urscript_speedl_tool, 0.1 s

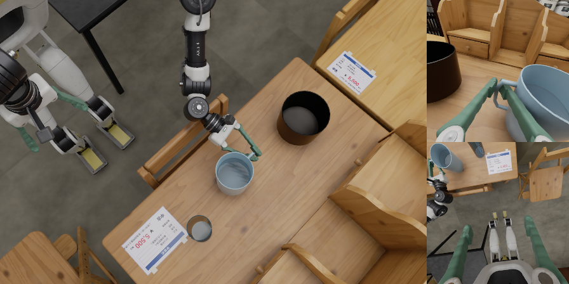R -358 778 277, 0 100 0, -71 0 -70, 124. L 133 1170 307, 78 33 -53, -57 3 -82, 4. Camera 1278, -1 96 29, 100 1 0

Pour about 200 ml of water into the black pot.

speedl(in_tool([0.000, 0.000, 0.000, 0.00, 0.00, 0.00]), a=5) # right
rq_move(0) # right
speedl(in_tool([0.028, 0.016, -0.011, 0.07, 0.04, 0.16]), a=5) # left
rq_move(254) # left
